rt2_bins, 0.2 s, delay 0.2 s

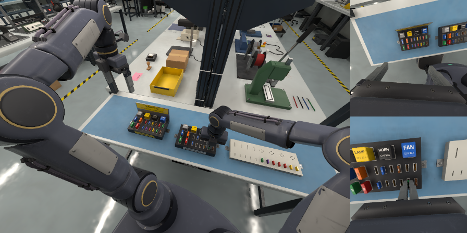R 401 63 53, 0 0 -100, 27 -96 0, 4. L 298 456 338, 0 0 -100, 0 -100 0, 110. Base. Camera 38 42 650, 56 34 -76, 52 -85 0

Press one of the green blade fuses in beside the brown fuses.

0 128 128 127 128 128 128 255 128 128 128 128 128 128 0 128 128 128
